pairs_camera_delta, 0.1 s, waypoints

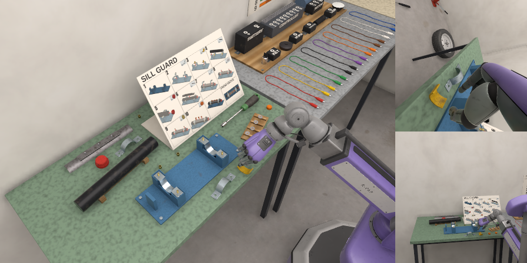R 161 95 1063, -41 35 85, -60 59 -53, 15, tips 15 24 122, 15 71 123, 6 37 87, -8 31 78, -18 32 70. Base. Camera 929, -2 -66 -75

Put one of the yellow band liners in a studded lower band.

position x=-6 y=+17 z=+30 rotation rx=+0.1 ry=+0.4 rz=+0.4 grip=-1 thumb thumb_x=+0 thumb_y=+0 thumb_z=+0 index index_x=+0 index_y=+0 index_z=+0 middle middle_x=+0 middle_y=+0 middle_z=+0 ring ring_x=+0 ring_y=+0 ring_z=+0 little little_x=+0 little_y=+1 little_z=+0 | base forward=+0 left=+0 turn_left=+0.0
